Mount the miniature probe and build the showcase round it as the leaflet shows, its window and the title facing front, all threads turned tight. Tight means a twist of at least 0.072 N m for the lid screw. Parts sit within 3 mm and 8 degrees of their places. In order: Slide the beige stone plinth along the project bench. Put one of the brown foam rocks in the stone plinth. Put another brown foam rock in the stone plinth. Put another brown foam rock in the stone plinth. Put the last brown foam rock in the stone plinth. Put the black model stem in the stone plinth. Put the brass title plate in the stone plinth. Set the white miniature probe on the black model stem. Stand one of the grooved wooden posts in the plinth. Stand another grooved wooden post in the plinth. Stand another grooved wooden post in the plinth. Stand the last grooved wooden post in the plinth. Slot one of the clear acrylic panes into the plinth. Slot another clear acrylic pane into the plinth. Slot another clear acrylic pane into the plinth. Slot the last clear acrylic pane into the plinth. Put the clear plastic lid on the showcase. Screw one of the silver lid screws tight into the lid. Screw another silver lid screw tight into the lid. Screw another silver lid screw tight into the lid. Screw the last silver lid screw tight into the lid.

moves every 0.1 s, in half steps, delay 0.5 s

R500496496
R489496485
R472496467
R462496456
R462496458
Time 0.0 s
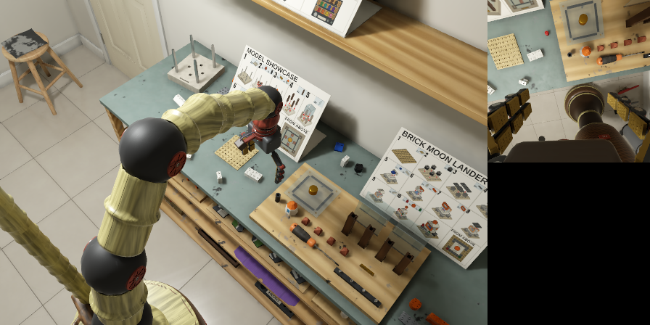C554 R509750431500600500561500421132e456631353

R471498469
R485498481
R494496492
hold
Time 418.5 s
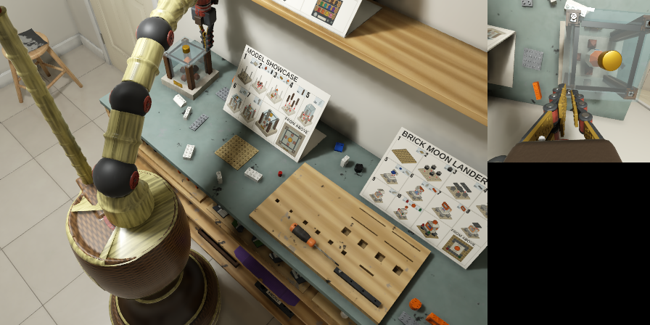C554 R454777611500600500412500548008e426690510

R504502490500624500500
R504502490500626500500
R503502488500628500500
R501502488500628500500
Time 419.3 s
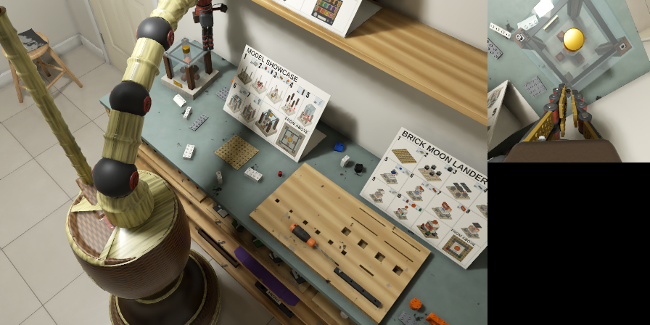C554 R455777610500600501493499600007e426689509

R494502494500628502500
R494502494500628500500
R494502496500628500500
R494502498500626500500
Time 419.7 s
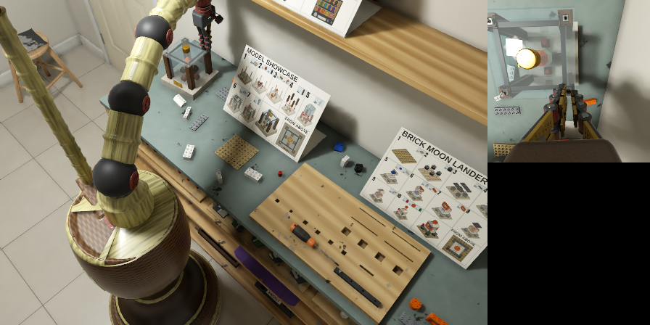C554 R455777609500600501574499568007e426687508

R494502500500626502500
R496502500502628502500
R496502502502628500500
R498502502500628500500
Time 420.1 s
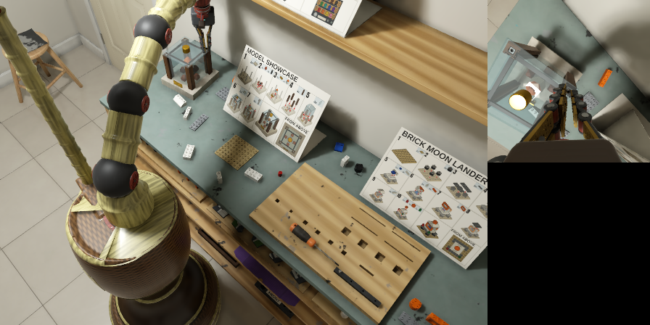C554 R453777608500600500599500484007e425687508

R500502502500626500500
R502502502502626502500
R502502502502628500500
R504502502500628500500
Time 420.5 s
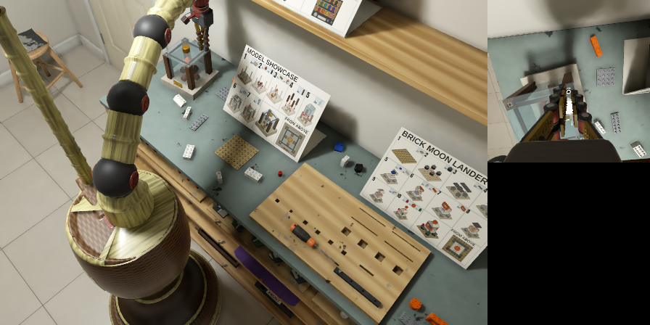C554 R452777609500600500549500413007e424687508

R504502500500628500500
R506502500502628500500
R506502498502628500500
R506502498500618500510
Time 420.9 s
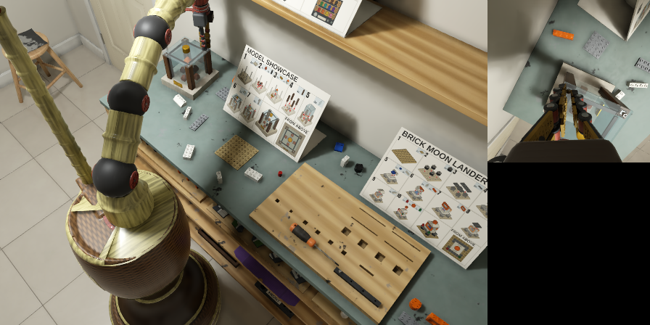C554 R452777611500600501463500407007e425689509

R504502498500578500507
R502502496
hold
hold
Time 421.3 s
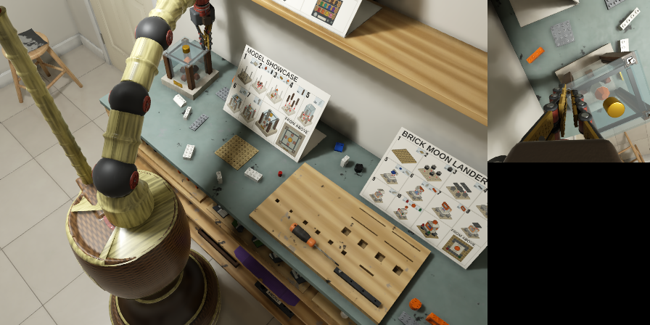C554 R453777611500600501404500471008e425690510

R500502496500502500500
hold
hold
R496498494500452500500
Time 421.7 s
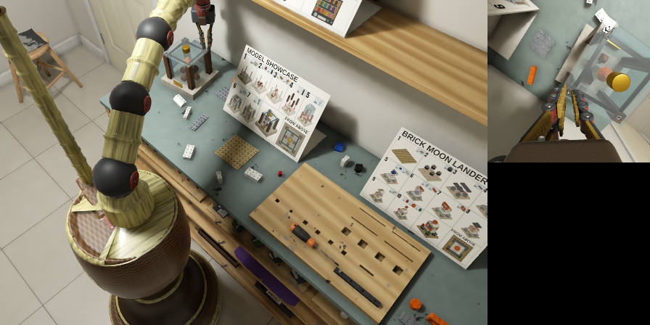C554 R454777612500600500400500504014e425690510

R494494494500402500500
R492496494502378500500
R492496494502376500485
R492500490502376500500
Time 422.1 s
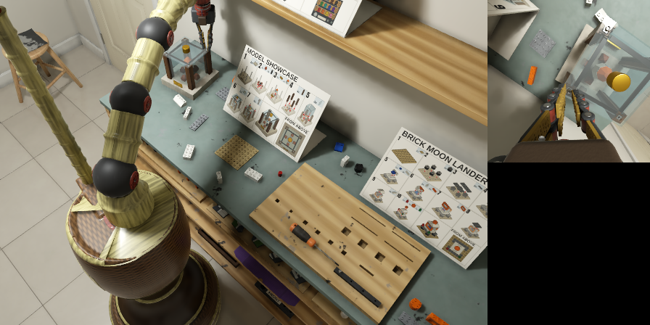C554 R454777612500600500400500504014e425691511

R494502490500384498500
R498502492500426498500
R500502496500470500500
hold
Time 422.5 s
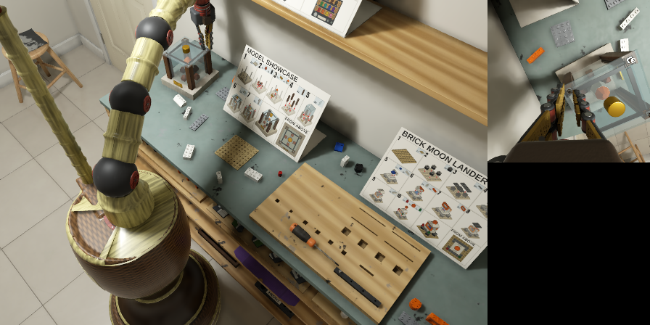C554 R453776611500600500426500433015e425689510

hold
hold
hold
R502502498500552500500
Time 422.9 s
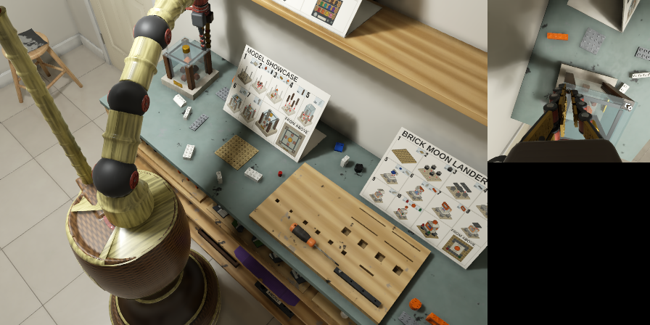C554 R452777610500600501473501404008e424688509

R504502500500602500500
R504502500500624500500
R504502500500626500500
R506502498502628500500
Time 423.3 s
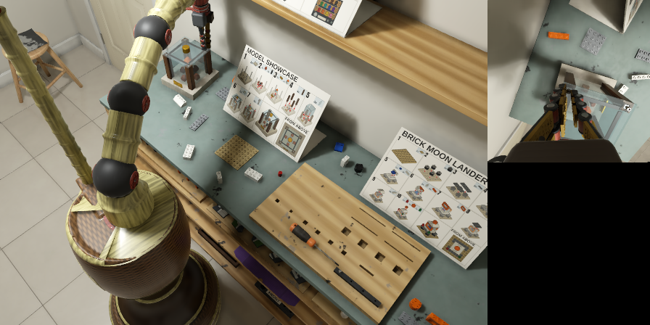C554 R452777610500600500473500404007e424689509

R506502498502620500500
R504502496500578500500
R502502496500532500500
hold
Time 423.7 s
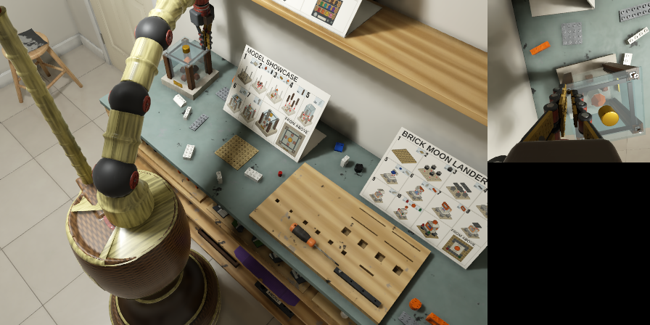C554 R453777611500600500413500450008e425690510

hold
R500502496500502500510
R500502496500502500507
hold
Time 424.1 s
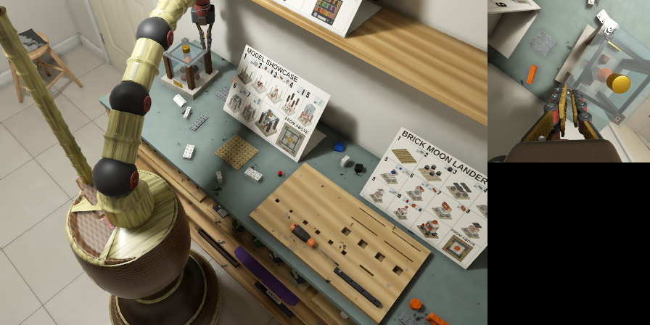C554 R454777612500600500400500504007e425691511

hold
hold
hold
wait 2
R500488496
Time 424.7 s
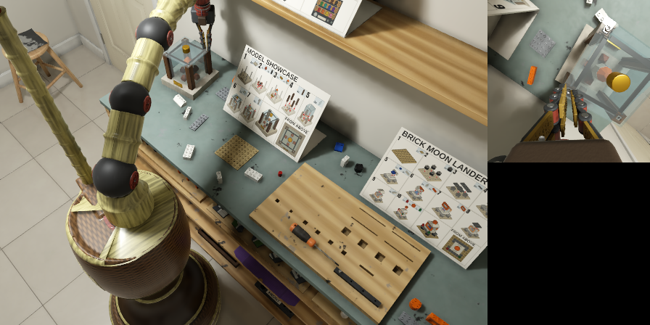C554 R454777612500600500400500504009e425691511

R496474492
R473458471502492500500
R446452445502480500500
R424460422500472500500
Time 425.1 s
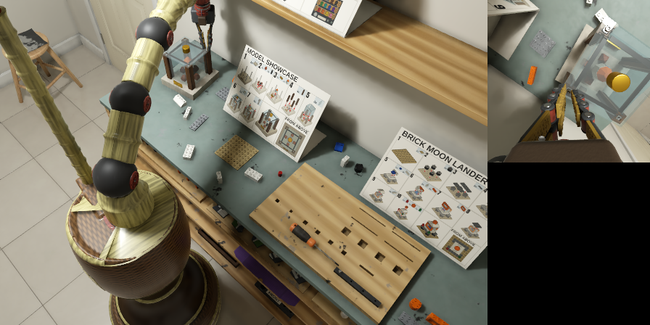C554 R454777612500600500400500504013e425691511

R418476412500468500500
R422486412500466500500
R430486419498468500500
R445488435498478500500
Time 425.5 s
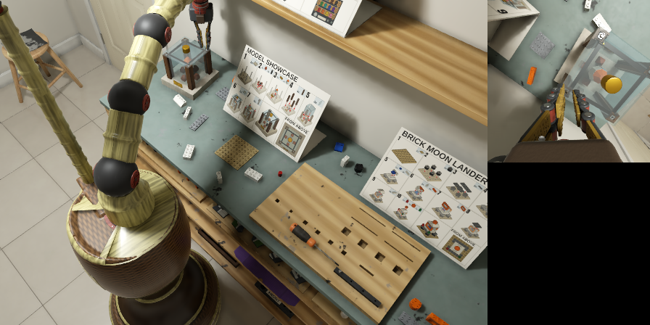C554 R449771607500600501400500498014e422680505

R460490452498486502500
R477492471498492502500
R487494483
R494496492498498500500
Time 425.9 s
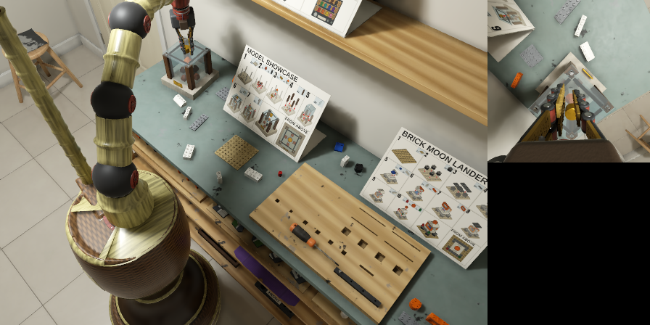C554 R432767589501600502403501474014e413663490

hold
hold
B500501500
B499507500
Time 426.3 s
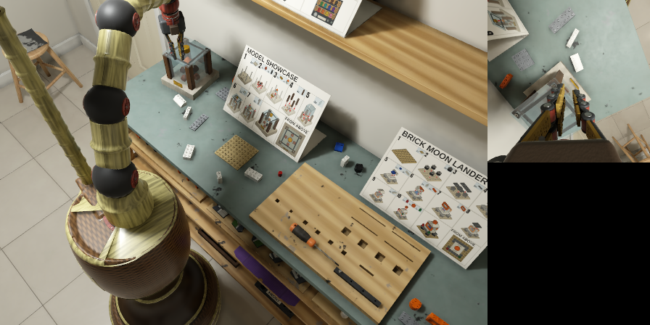C554 R426766583500600501405501468014e410659484

B497519500
B496530500
B495536500
R496498500500500500500 B495536500
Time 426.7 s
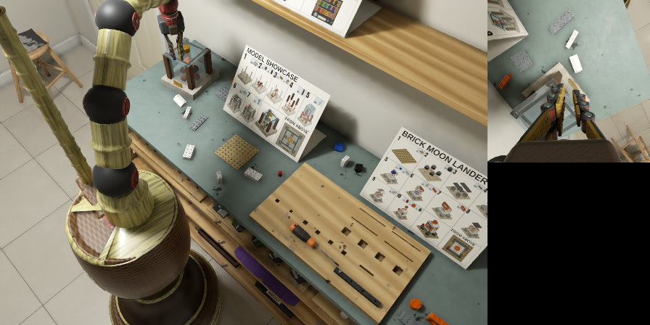C554 R426766583500600500406500467014e410659485

B496530500
B498519500
hold
hold
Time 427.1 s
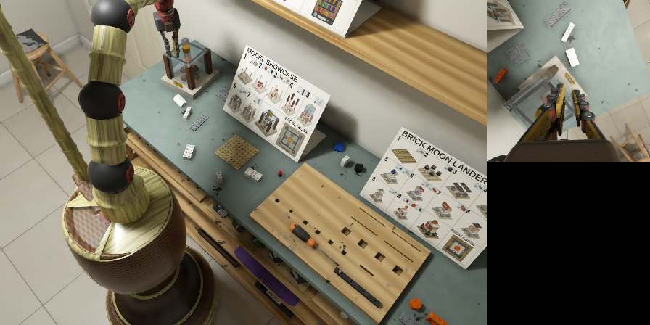C554 R418767591500600500406500467014e402659493

hold
hold
hold
hold
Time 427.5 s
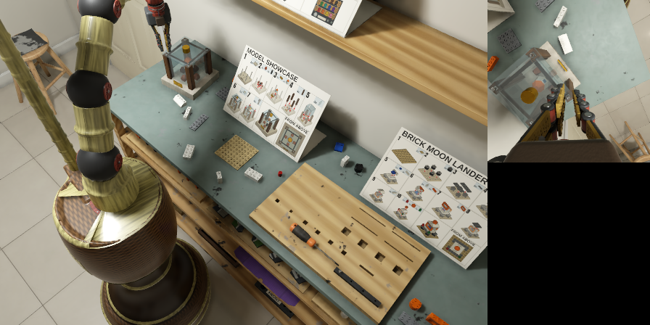C554 R412766597500600500406500467014e396658498

hold
hold
hold
hold
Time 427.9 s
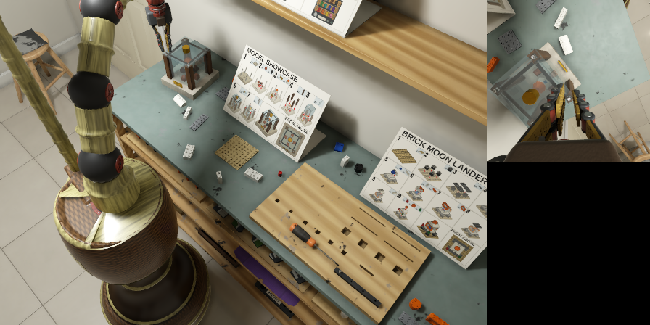C554 R412766596500600500406500467014e396659498

R508502464500490500504
R517508429500480500500
R535508394500472500500
R548506380500464500500
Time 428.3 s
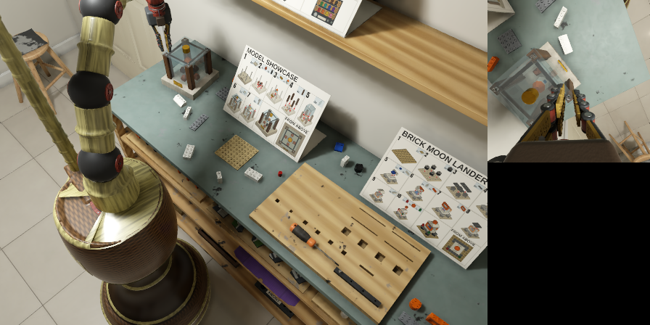C554 R412766596500600500406500467014e396659498

R558510377500460500500
R562512379500458500500
R566510381498456500500
R568508383498454498500
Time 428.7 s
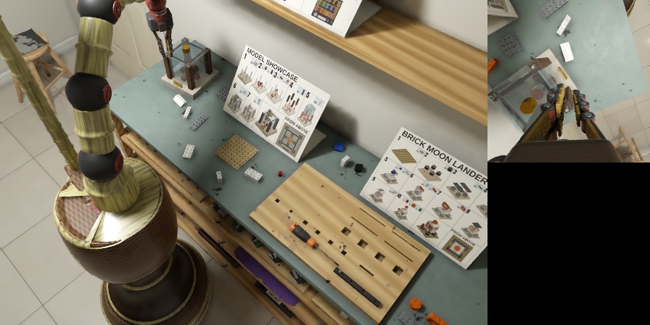C554 R416768584500600500410500456016e397653489

R570508383498452498500
R572506383498450498500
R574506383498450500500
R573506385498450498500
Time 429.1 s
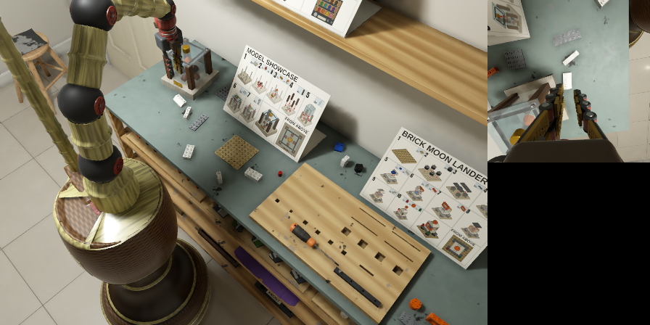C554 R428771559499600501428500431018e400646473

R573508385498448498500
R575508385498446498500
R577508385498446498500
R579506388498444498500
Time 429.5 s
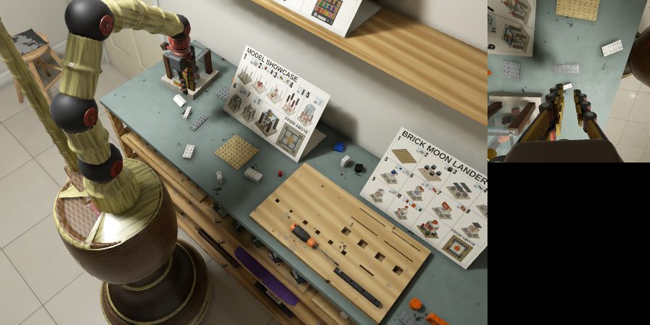C554 R443773535499600501456501410018e402642459

R577506387498444498500
R579506388498444498500
R579508388496444498500
R581508388496444496500
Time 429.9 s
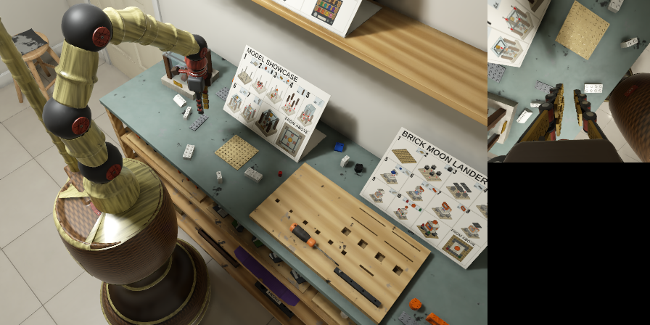C554 R458775511499600502493502400018e404641449

R581508390498442496500
R581508390498442498500
R583508390496444498500
R585508390496444498500
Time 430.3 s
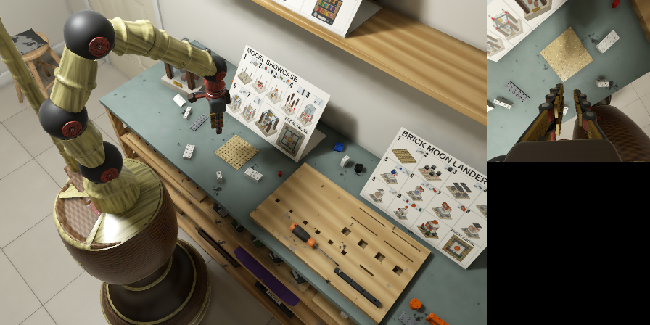C554 R474778488498600502533502406018e408641444

R585508390498442498500
R583510390498444498500
R583510392498444496500
R585510392498444496500
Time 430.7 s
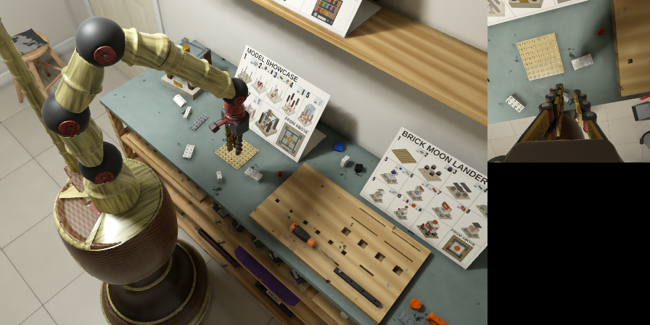C554 R491780466499600501568502426018e416643439

R587510394496446496500
R587510394496446498500
R587510394498448498500
R585512394498448498500
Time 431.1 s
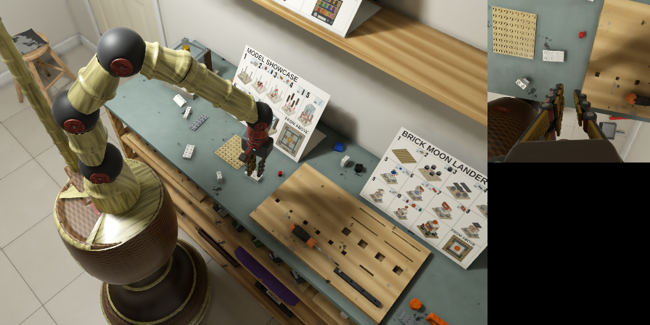C554 R508783443499600501591502459018e428647434

R585514396498450496500
R587514398498450496500
R589516398498452498500
R589516398498454498500
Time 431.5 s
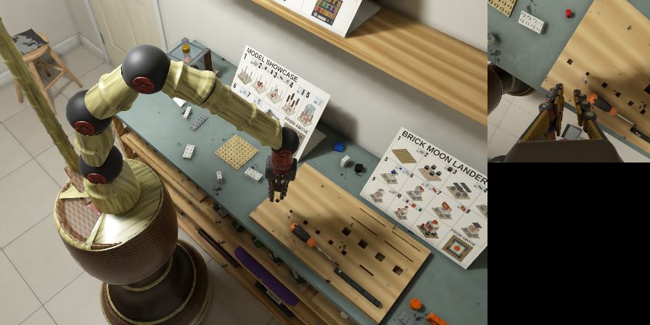C554 R526785421499600501600501497018e442653426

R589522398498456496500
R589524400498456496500
R586530406498460498500
R584536416498464498500
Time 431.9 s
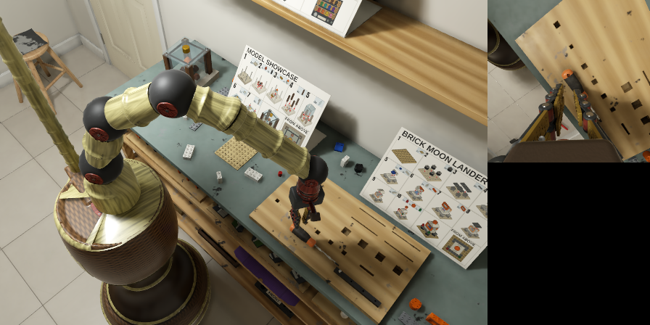C554 R543789399499600501595501533018e457664416

R563544439498470496500
R542544464498478496500
R517532485498488496500
R504518496
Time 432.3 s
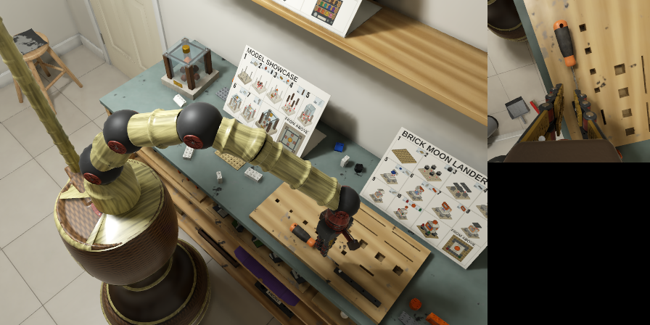C554 R562795379499600501580500560018e471680405

R498506500498500498500
hold
hold
hold
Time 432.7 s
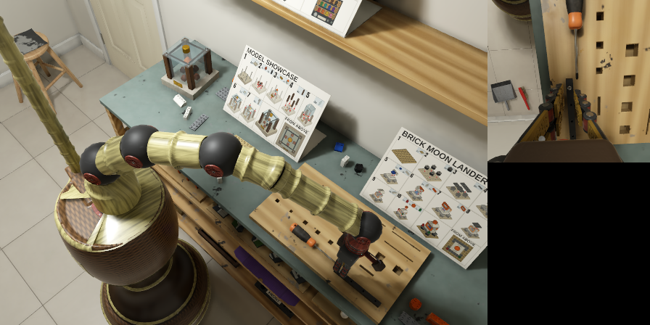C554 R572804369499600501569500572018e479694399

R498496502
hold
R496496504
R496496506
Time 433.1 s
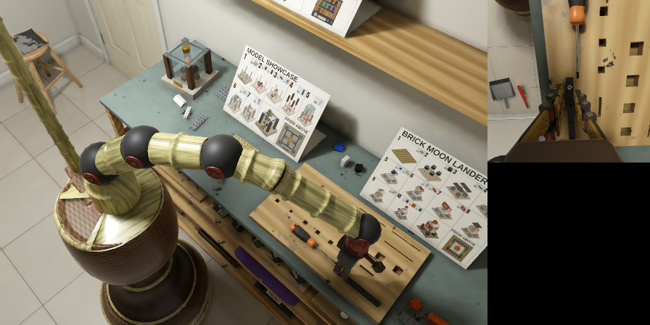C554 R572805369500600500569500572018e479694399

R496496506
hold
hold
R496512498
R496524498500500500481
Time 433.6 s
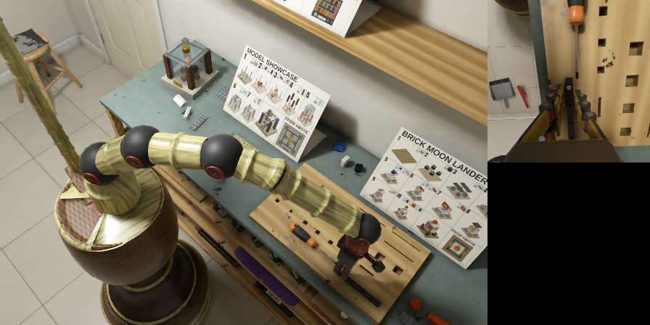C554 R572805370500600500569500572018e479694400

R496524498
hold
R498496500
hold
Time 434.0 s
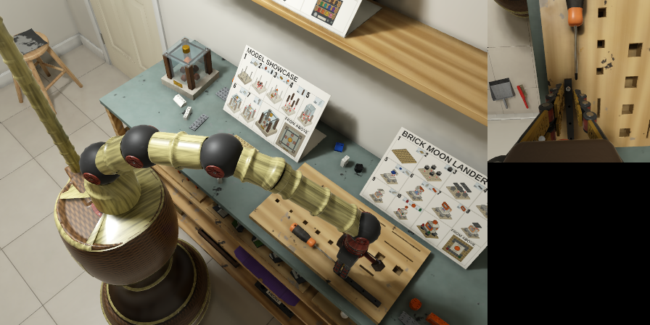C554 R572806370500600500569500572018e479694400

R496496502
hold
hold
hold
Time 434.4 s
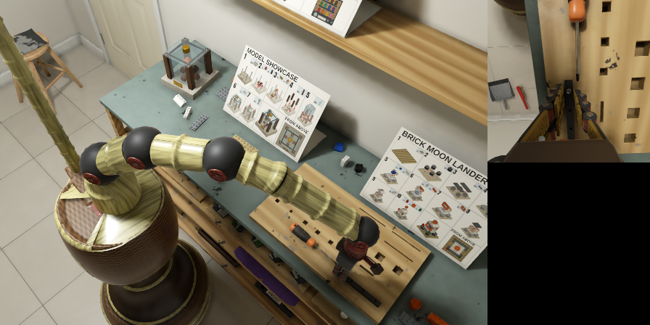C554 R572810370500600500569500572017e480696399

hold
hold
R496498500
R496498498
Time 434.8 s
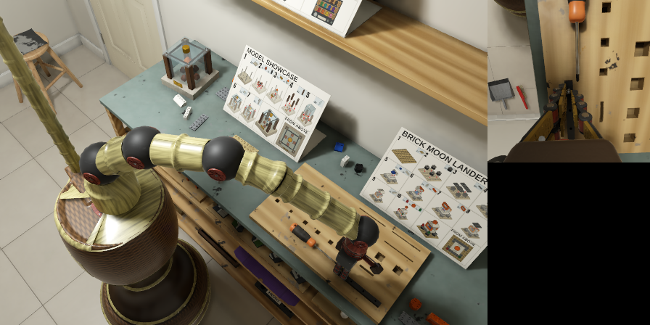C554 R571809370500600500569500572008e480696399

hold
hold
hold
R498490500
R498482500
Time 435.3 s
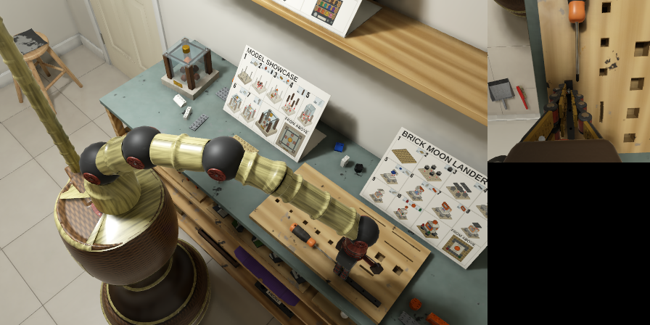C554 R572809370500600500569500572007e480696399

R496476500
R494470504
R481454521500496498500
R464440544500490500500
R438436575500484500500
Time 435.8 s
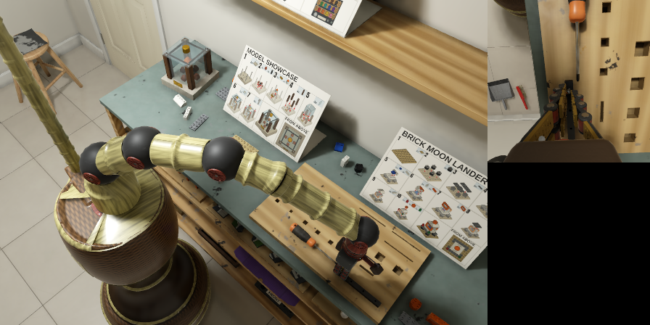C554 R572809370500600500569500572007e480696399

R417446598500480502500
R409456610500478502500
R407464612502478502500
R407472610502478502500
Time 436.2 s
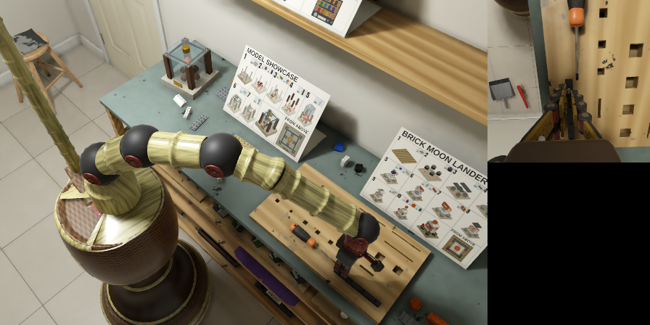C554 R570802372501600500568499574007e475687402

R407474612502476502500
R407476614502476502500
R405476616502476504500
R405478616502474504500
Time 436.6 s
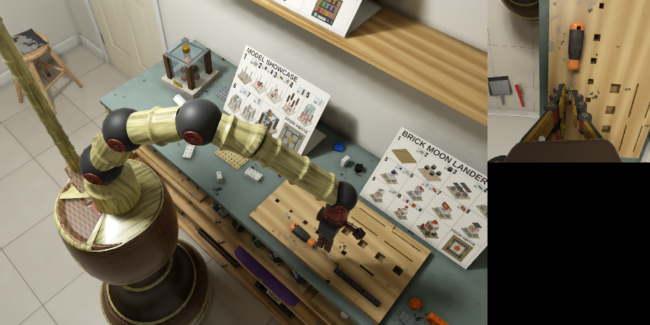C554 R553792392501600499556500583007e461668414

R409478616502472502500
R409480616502472502500
R409480616502472502500
R410482616502472502500
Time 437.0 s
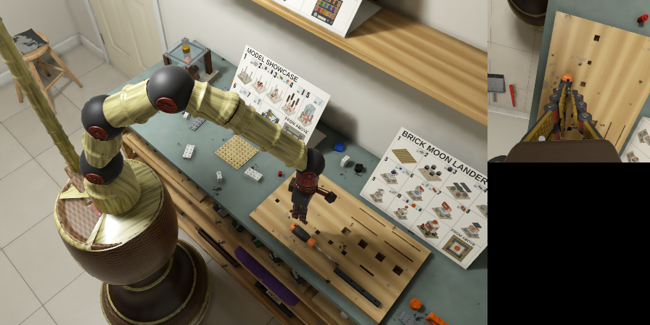C554 R535787416502600499542500591007e446656425

R410482618502472502500
R410484620502472502500
R412482620502470502500
R414484620502470502500
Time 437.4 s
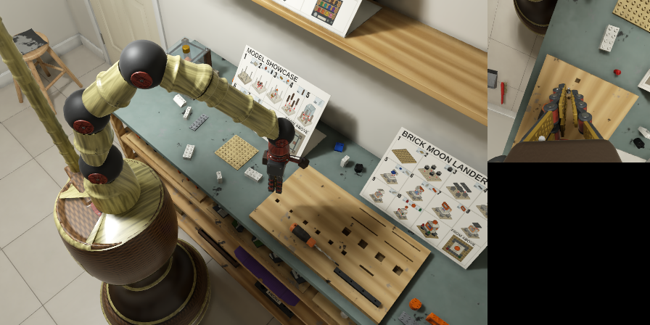C554 R516783440501600499523501597007e431648434

R416484620504470502500
R416484622504470502500
R416484622502472504500
R418484622502472504500
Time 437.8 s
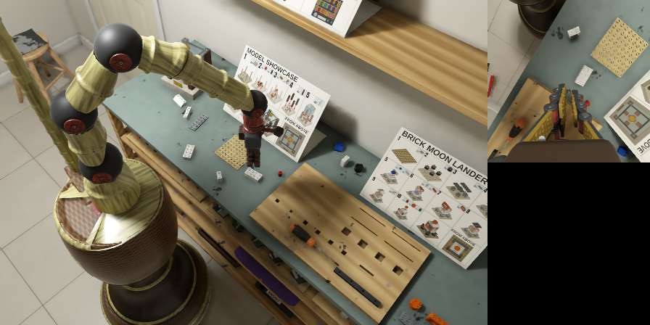C554 R498780464501600499503501600007e418644441

R420486622504470502500
R422486625504470502500
R422484625502470502500
R426484627502470502500
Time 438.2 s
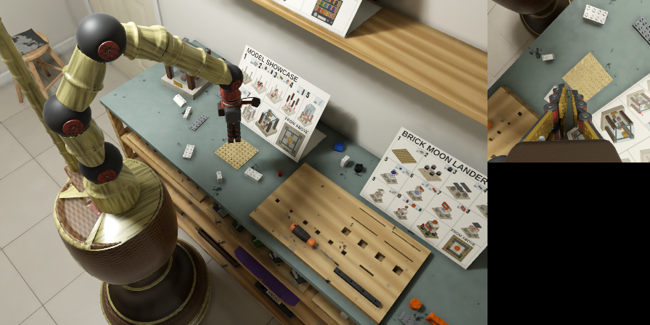C554 R480777490502600499482501598007e410642447

R428486629504472502500
R428486627504472504500
R430486629502472502500
R434484631502472502500
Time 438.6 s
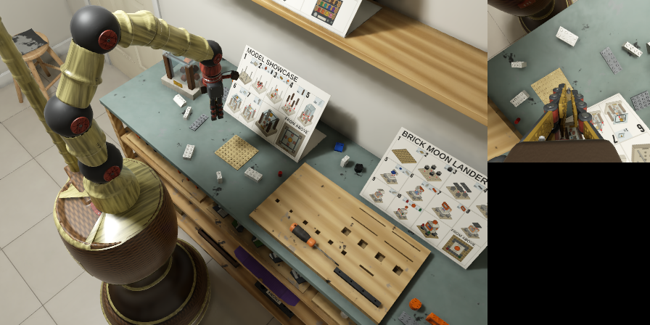C554 R464775516501600499462501593007e407643455

R436486633502474502500
R440486633504474502500
R444486636504474502500
R448486638504474502500
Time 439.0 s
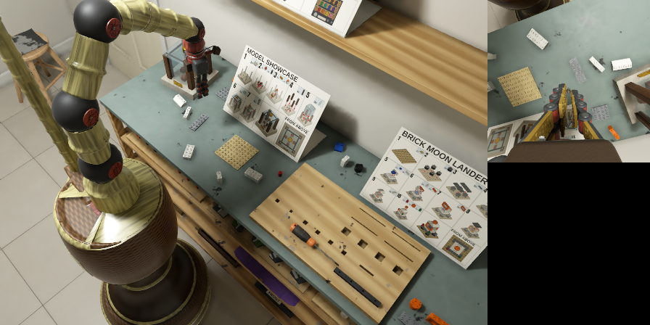C554 R449772542501600499444501583007e405646468

R452488638502476500500
R459488640502478500500
R467488641502478500500
R482492631504480500500
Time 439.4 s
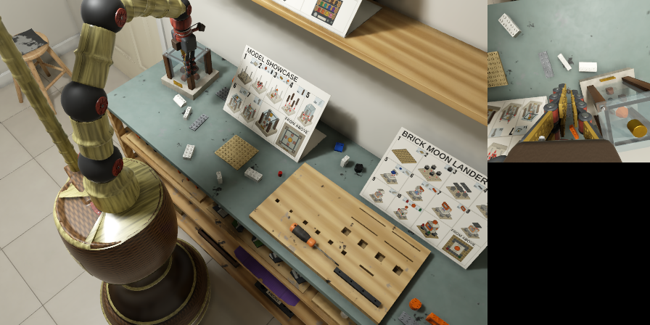C554 R436770570500600499429501571007e404652485

R493494618504482500500
R503498602504484502500
R514504589504488500500
R519514565502492500500
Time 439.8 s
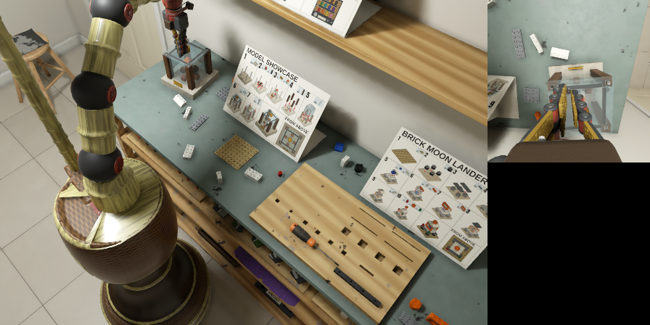C554 R427768599500600499418501558007e403666505

R514516533502494500500
R508512506
hold
R500496494
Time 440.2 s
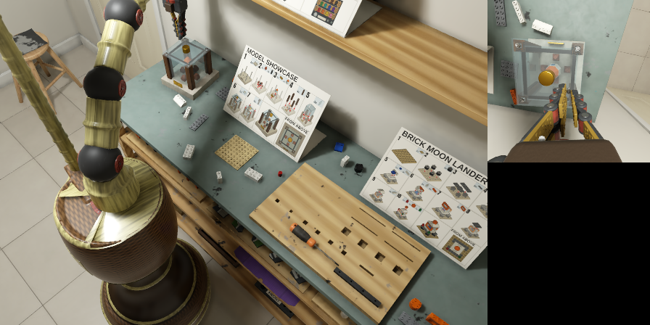C554 R426767623500600499412500547007e405685522

hold
hold
hold
hold
